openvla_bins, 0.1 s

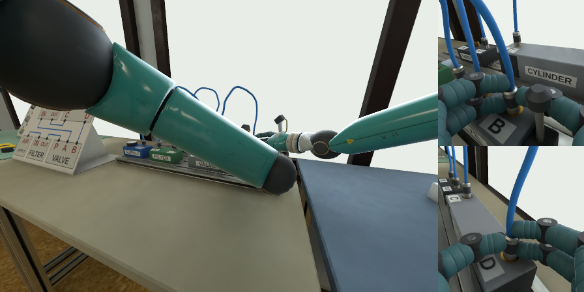R 125 -21 556, -59 -7 80, 78 -30 55, 4, tips 0 -12 129, 12 8 130, -12 11 131. L 17 16 477, -33 -13 93, 93 11 35, 5, tips 0 12 129, 12 -9 130, -12 -10 131. Base. Camera 231, 0 -96 -28

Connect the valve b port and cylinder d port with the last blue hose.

128 128 128 128 128 128 4 128 122 131 128 135 130 128 135 130 128 128 128 128 128 128 21 128 137 130 128 119 130 128 118 130 128 128 128
